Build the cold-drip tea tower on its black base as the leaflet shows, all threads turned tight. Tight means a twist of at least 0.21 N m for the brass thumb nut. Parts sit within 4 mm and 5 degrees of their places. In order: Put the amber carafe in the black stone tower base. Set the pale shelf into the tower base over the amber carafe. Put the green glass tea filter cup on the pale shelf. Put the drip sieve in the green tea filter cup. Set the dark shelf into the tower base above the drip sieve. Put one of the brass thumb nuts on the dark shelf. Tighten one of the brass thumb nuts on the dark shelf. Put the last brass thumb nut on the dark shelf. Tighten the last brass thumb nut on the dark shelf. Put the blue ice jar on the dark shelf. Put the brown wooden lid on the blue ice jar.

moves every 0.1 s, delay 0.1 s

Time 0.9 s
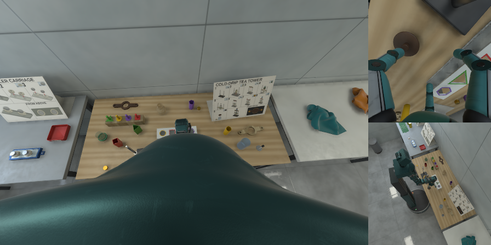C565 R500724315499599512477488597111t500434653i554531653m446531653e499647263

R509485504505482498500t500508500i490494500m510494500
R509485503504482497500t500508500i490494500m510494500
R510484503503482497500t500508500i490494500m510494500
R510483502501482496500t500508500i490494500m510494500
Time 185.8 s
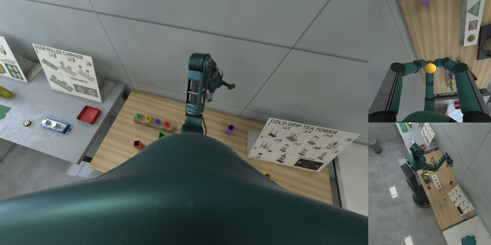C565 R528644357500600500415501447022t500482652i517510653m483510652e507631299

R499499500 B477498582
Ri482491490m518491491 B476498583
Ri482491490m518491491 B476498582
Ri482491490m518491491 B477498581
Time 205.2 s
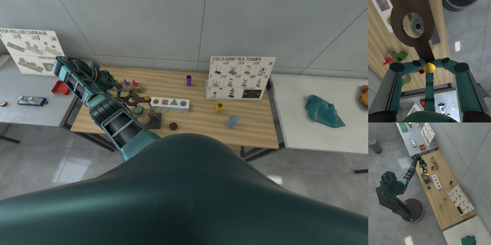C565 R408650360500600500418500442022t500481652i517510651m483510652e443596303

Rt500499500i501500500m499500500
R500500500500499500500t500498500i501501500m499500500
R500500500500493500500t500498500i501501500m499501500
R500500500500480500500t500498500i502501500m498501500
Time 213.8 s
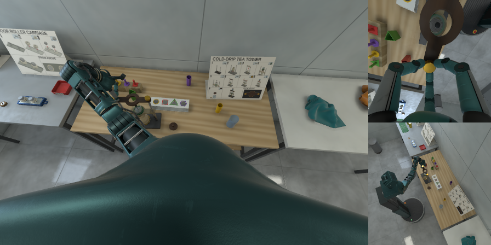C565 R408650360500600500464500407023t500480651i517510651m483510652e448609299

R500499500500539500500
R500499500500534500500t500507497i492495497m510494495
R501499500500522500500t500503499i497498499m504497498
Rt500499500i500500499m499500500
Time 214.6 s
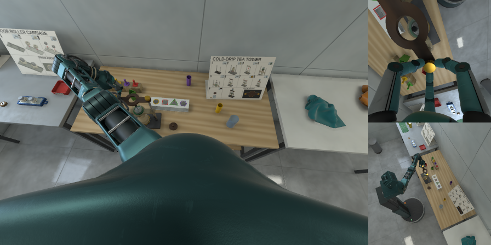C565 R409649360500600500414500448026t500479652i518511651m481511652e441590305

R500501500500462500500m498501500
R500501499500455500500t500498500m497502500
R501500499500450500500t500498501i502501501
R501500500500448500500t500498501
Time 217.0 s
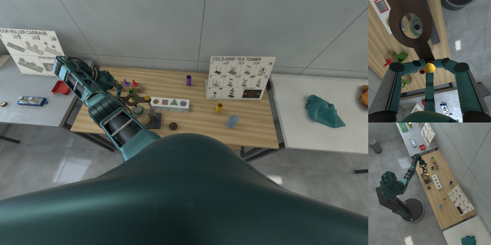C565 R408650360500600500417500445022t500481652i517510651m483510651e442593304

R500499500500499500500t500499500m499501500
R500499500500495500500t500498500i501501500m498501500
R500500500500483500500t500498500i502501500m498501500
R500501500500470500500t500496500i503502500m497502500
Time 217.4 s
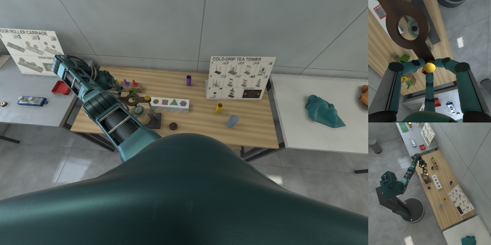C565 R408649360500600500415500447026t500479652i518511652m481511652e441591305

R501501500500461500500t500497500m498501500
R501500499500454500500t500497500i502501500m498501500
R501500499500450500500t500498500i502501500
R501500500500448500500m498501500
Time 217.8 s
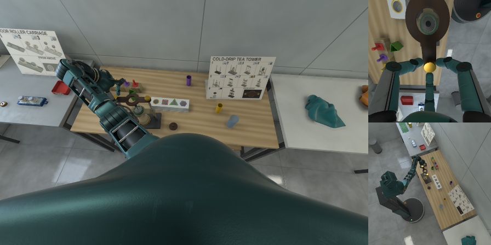C565 R408650360500600500454500411033t500475652i521512652m478512652e447607300

R501500501500448500500i502501501m499501501
R501500501500449500500
R501500500500456500500t500504501i497498501m503499501
R501500500500476500500t500509500i492495500m508495500
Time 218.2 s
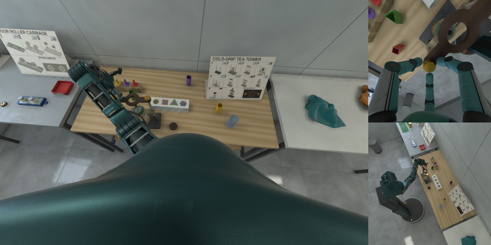C565 R408650360500600500527500404037t500474652i523513652m477513652e455616298

Rt500512500i489494500m511494500
Rt500503499i496498498m504498498
Rt500505497i494497496m507496496
Rt500508495i490494493m511494493
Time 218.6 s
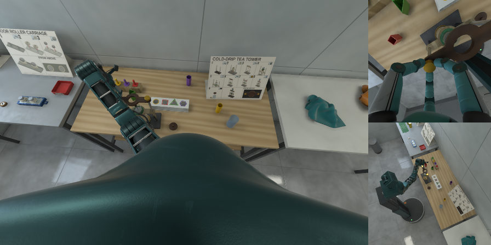C565 R408649360500600500547500412024t500480654i517510653m482510654e457617298

R500500500500508500500t500509495i489494494m511493494
R500500500500528500500i490494495
R500499499500545500500
R500499500500552500500t500509496m511493494
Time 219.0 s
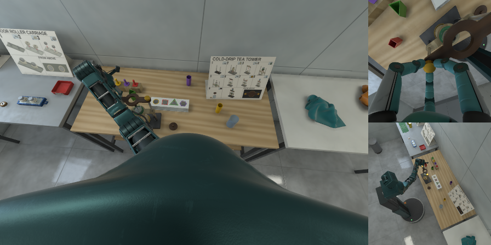C565 R408650360500600500531500405022t500480652i516509651m483510652e455617298

R500499500500553500500t500510496i489494495m512493494
R500499500501553499500
R500499500501550499500
R500499500501543500500
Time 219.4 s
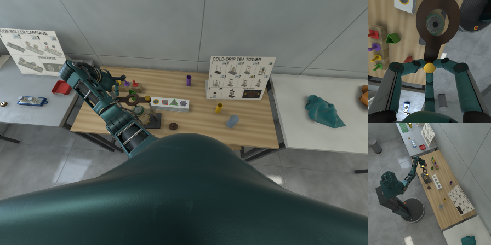C565 R408650360500600500457500410022t500481652i516509652m483510652e448608300

R500499500500537500500
R500499500500530500500t500509496i490494495m511493494
R500499500500517500500t500506497i493496496m507495496
R501499500500506500500m508495496
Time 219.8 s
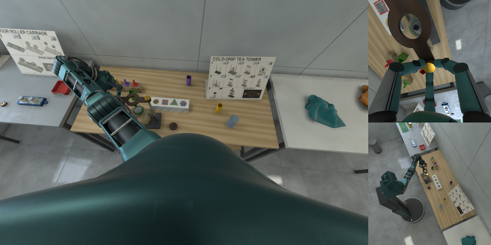C565 R408650360500600500416500446022t500481652i516509652m483510652e442592305

Ri493495497m508495496
Rt500506498i493495497m508494496
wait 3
R501498500
hold
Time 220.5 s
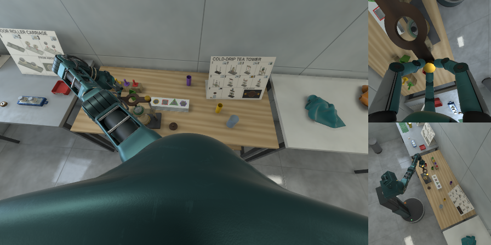C565 R409650360500600500413500450023t500480652i517510652m483510652e441590305

hold
R501499500500499500500t500504499i496497498m505496498
R501499500500498500500t500501500i499499500m501499500
R501499500500498500500t500499500i501500500m499500500
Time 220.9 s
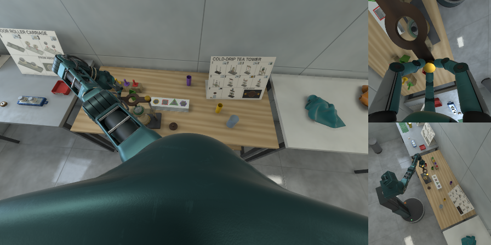C565 R409650360500600500414500450023t500480652i517510652m482510652e441590305

R501499501500496500500t500498500i501501500m499501500
R501500501500483500500t500498499i502501499m499501499
R501500500500469500500t500497499i502501499m498501499
R501500499500459500500t500495500i504502500m496502500
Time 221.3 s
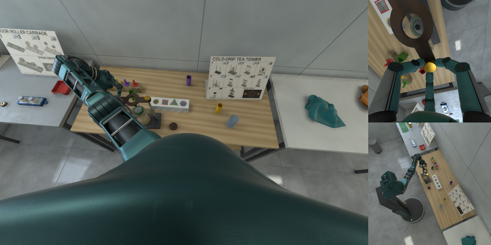C565 R409650360500600500424500435028t500478652i519511652m481511652e442594304

R500500499500453500500
R501501499500449500500i503502501
R501500500500448500500
R501500501500448500500
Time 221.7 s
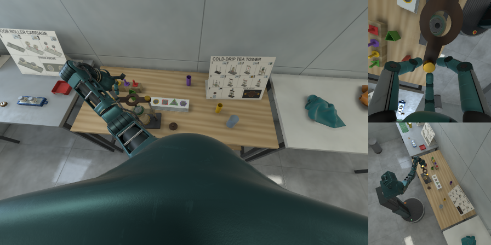C565 R409650360500600500482500402036t500474652i523513652m477513652e449610299

R501500500500448500500t500499500
R501500500500458500500t500504500i495497500m504498500
R500500501500478501500t500510500i491495500m509495500
Rt500511500i489494500m510494500
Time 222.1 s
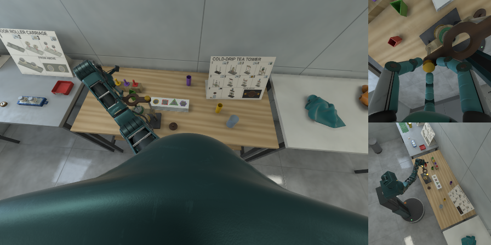C565 R409649360501600500546500411032t500476652i521512653m479512652e456617298

Rt500501500i498499499m502499499
Rt500502498i496497497m506497496
Rt500506496i491495494m510494494
R501500500500511500500t500506497i492496496m509495496
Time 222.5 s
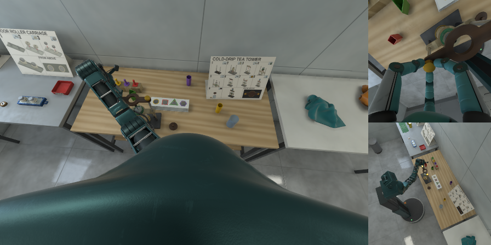C565 R409649360500600500547500412024t500479652i516510652m482510652e457618299

R501500500500530500500m508495496
R500500499500546499500
R500499500500552499500m509495495
R500500500500553500500t500507497i492495496m510494495
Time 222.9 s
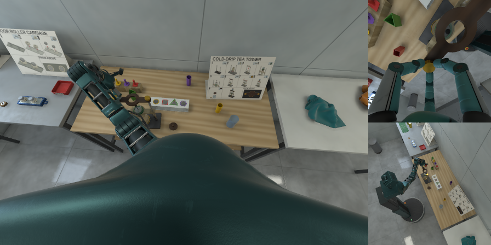C565 R409650360500600500501500400023t500480652i516509652m482510652e453615298

R500499500501553500500t500508496i490494495m511493494
R500499500501549499500t500508496i490494494m512493494
R500499501500543499500
R500499501500538500500m512492494
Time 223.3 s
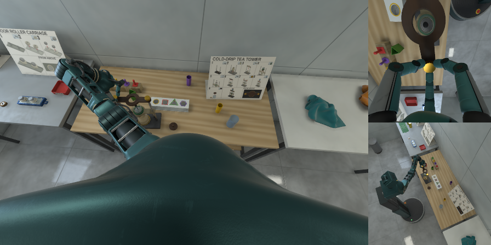C565 R409650360500600500434500425022t500480651i516509651m482510652e445604301

R501499501500528500500t500504498i495497497m506496497
R501499501500513500500t500500501i499500500m499500500
Rt500499500i501500500
R501499500500498500500t500498500m499501500
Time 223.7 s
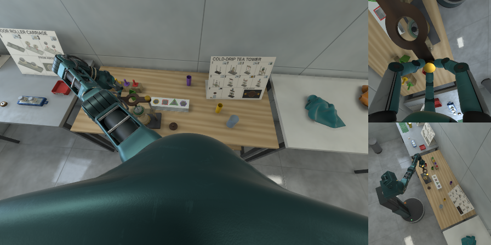C565 R409650360501600500414501450025t500480652i517510652m481511652e441589305

R500500500500489501500t500498500i501501500m499501500
R500501500500474501500t500497500i502501500m498501500
R500501500500463500500i503501500m497501500
R501500500500456500500
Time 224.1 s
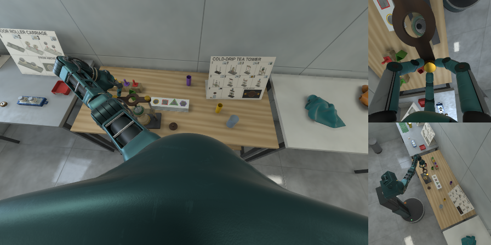C565 R409650360500600500429500430029t500477652i519511652m479512652e443597303

R500500499500451500500t500498500i503502500
R501500499500449500500m499501500
R501500500500448500500t500498501i502501500
R501500501500448500500t500498501
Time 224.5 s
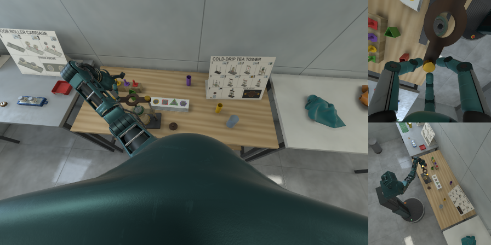C565 R408649360500600500491500400035t500475651i522513652m477513652e450612298

R501500501500450500500t500500501i499499501m501499501
R501500501500467500500t500507500i494496500m506496500
Rt500512500i490494500m510494500
Rt500505499i497498499m503498499
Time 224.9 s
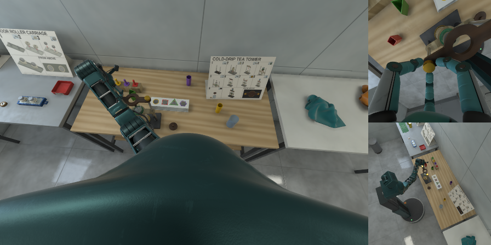C565 R409649360501600500547500412028t500478653i519511653m480511653e456617298

Rt500502498i496498498m505497497
Rt500506496i492496495m510494494
R500500500500503501500i493496496m509495495
R500500500500520500500m508495496
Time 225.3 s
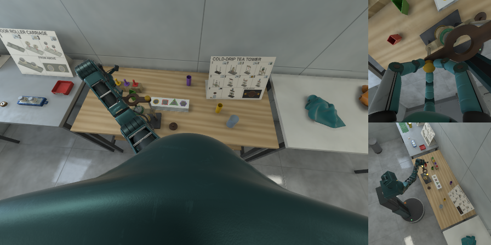C565 R409650360501600500547500412023t500479652i516509651m482510652e457617299

R500499499500540500500
R500499499500550500500m509495496
R500500500501552500500t500507497i493496497m510494495
R500499500501553499500t500509496i492495496m512493494
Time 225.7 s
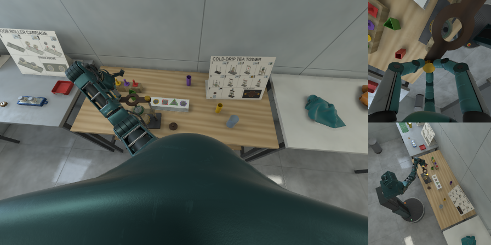C565 R409650360500600499492499400023t500480652i516509651m482510652e453614298

R500499500500552499500i491494495m512492494
R500499501500547500500
R500499501501540500500m512492494
R500499501501534500500t500506498i493496497m509494496
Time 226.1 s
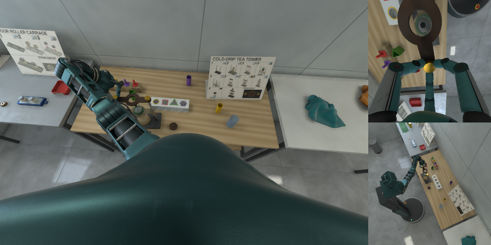C565 R409650360500600500429500430022t500480651i516509651m482510652e445601302

R501499501500521500500t500502499i497498499m503498499
Rt500499500i501500500m499500500
R501499501500500500500t500499500m499501500
R501500501500495500500t500498500i501501500m499501500
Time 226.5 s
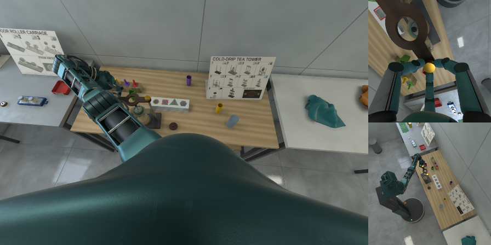C565 R409650360500600500414501450025t500479652i517510652m481511652e441590305

R500500500499482500500t500497500i501501500m498501500
R500500500499468500500t500496500i502501499m497502499
R500501500500459500500i502501499
R500501499500453501500t500499500m499501500
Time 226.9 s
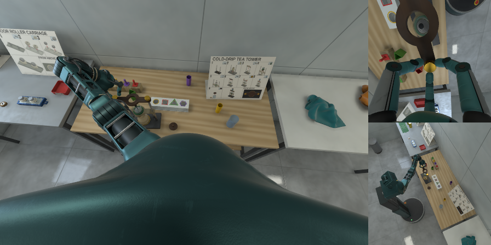C565 R409649360501600500434500425031t500476652i519511651m478512652e443598303

R501500499500449501500t500499500i502501500
R501500500500448500500t500499500i503501501m499500501
R501500501500448500500t500498500
R501500500500448500500i502501501
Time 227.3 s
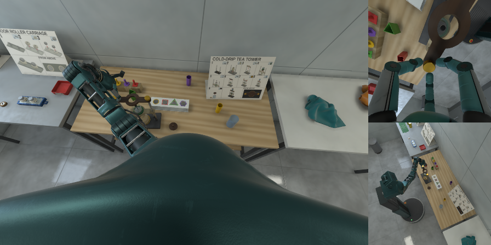C565 R408650360501600500501500400035t500474652i522513651m477513652e451613298

R501500500500458500500t500504501i497498501m504498500
R501500500500477501500t500510501i492495501m509495500
R500500501500494501500t500511500i490494500m510494500
R500501500t500502499i497498499m503498499
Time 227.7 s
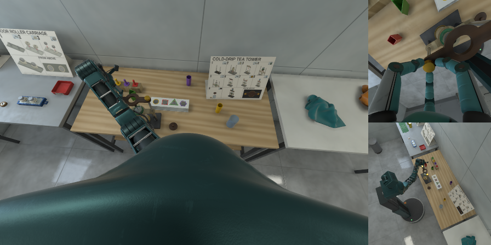C565 R409649360500600500548500412026t500479653i518510653m481511653e457618298

Rt500504496i495497496m507496495
R501501500500501500500t500508495i490494493m512493492
R500500500500511500500t500507497i493496496m509495495
R500499500500530500500i494497497
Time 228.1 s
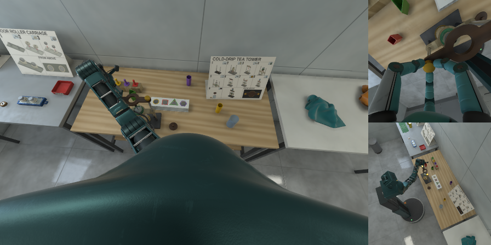C565 R409650360500600500546500411023t500479652i516509651m482510652e457618298

R500499500500546500500
R500499500500552499500t500507497m509494496
R500499500500553499500t500508497i493496497m511493495
R500499500501553500500t500509497i491495496m512492494
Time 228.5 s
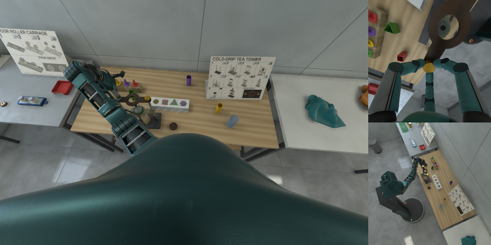C565 R409650360500600499482499402023t500480652i516509651m482510652e452613298

R500499501501549500500t500509496i490494495m513492493
R500499501500542499500
R500499501500538500500m513492493
R501499501500529500500
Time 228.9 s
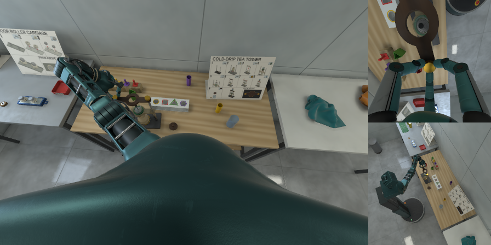C565 R409650360500600500425500434022t500480652i516509651m482510652e444600303

R501499501500515500500
hold
hold
Rt500507497i492495496m510493495
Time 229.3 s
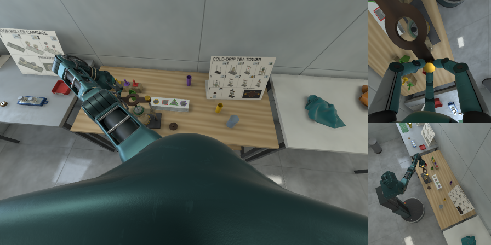C565 R409650360501600500413501450022t500480651i516509651m482510652e441589305

R501499502500498500500t500503499i497498499m504497498
Rt500499500i501500500m499500500
R500499501500495501500
R500500501500482501500t500498500i501501500m499501500
R500501501500469501500t500497500i501501500m498501500
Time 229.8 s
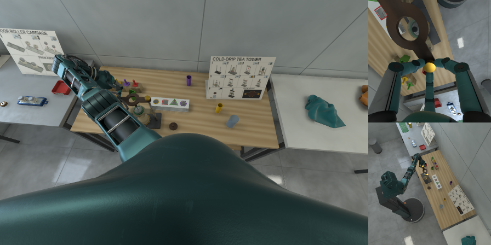C565 R409649360501600500415501448026t500479652i518510652m481511652e441590305

R500501500500461500500t500496500i502501499m497502500
R500500499500454500500i502501499
R501500499500450500500
R501500500500448500500t500499500i503501500m499501500
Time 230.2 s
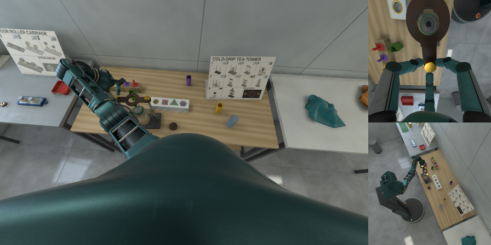C565 R408650360500600500454500411032t500475652i520512652m478512652e447606300

R501500501500448500500t500498501i502501501
R501501500500448500500i502501501
R501501500500456500500t500503501i497499501m503498501
R501500500500475500500t500509500i492495500m508495500
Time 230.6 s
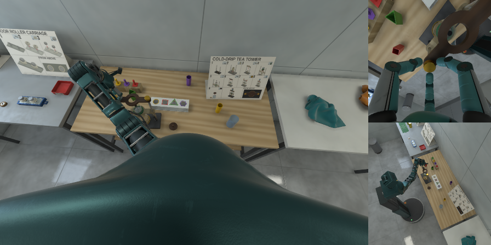C565 R408650360501600500527500404036t500474652i523513652m477513652e455616298

Rt500512500i489494500m510494500
R500500500t500502499i497498499m503498499
Rt500504496i495497496m507496495
R500501500500501500500t500507495i492496494m510494493
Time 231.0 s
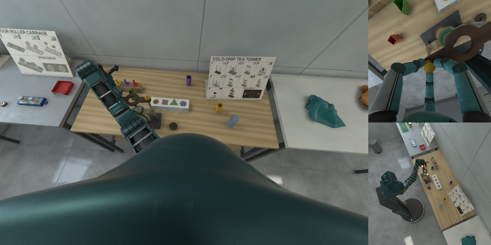C565 R409649360501600501548500412024t500480654i517510653m481511654e457617299

R500500500500509500500t500507497i494496496m509495495
R500499500500528500500t500506498
R500499500500545500500
R500499500500552500500
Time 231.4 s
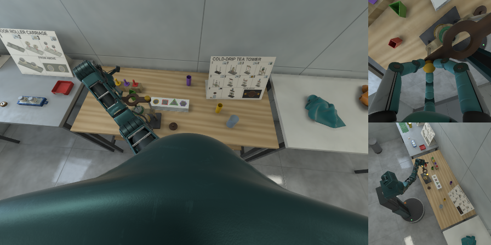C565 R409650360501600500531500405023t500480652i516509651m482511652e455617298

R500499500501553500500t500507497i493496496m511493495
R500499500501553500500t500509496i491495495m512493494
R500499501500550500500m512492494
R500499501500543500500m512492494
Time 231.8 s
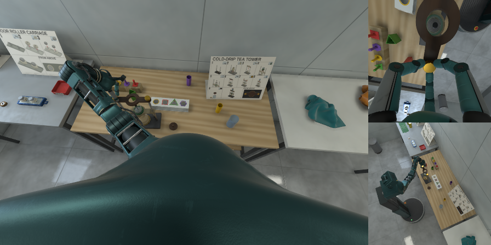C565 R409650360500600500457500410023t500480652i516509651m482510652e448608300

R500499501500537500500
R500499501500530500500t500505498i494496497m508495496
R500499501500517500500t500501499i498499499m502499499
R501499501500504500500t500499500i501500500m499500500
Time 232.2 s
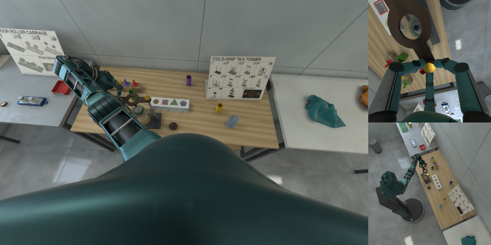C565 R409650360500600500416500446023t500480651i516510651m482510652e442592305

R500499501500498500500t500499500m499501500
R500500501500493500500t500498500i501501500m498501500
R500500501500480500500t500497500i501501500m498501500
R500501500500467500500t500496500i502501499m497502500
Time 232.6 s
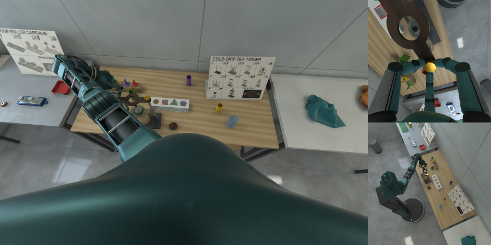C565 R409650360501600500416501446027t500479652i519511652m480511652e441591305

R500500499500459500500i502501499m498501500
R500500499499453500500t500499500
R501500500499450500500t500499500i501501500
R501501500500448500500t500498500i502501501m499501500
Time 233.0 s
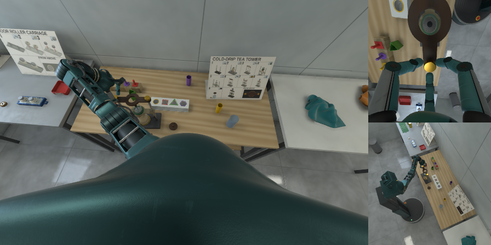C565 R408650360501600500457500410033t500475652i521512651m478513652e447607300

R501501500500448501500
R501500500500448501500t500499501i502501501
R501499501500459500500t500504501i497498501m505497500
R501500501500480500500t500510501i492495501m510494501
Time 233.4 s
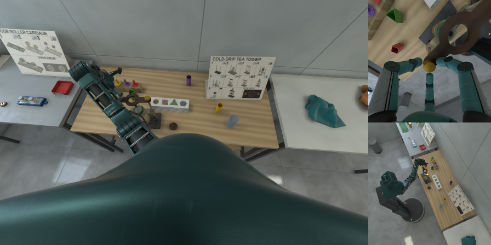C565 R408650360500600500531500405036t500473652i523513652m477513652e455617298

Rt500512500i490494500m510494500
Rt500500499i499499499m501499499
Rt500502497i497498497m506497495
R500501500500501500500t500507495i492495494m511494493
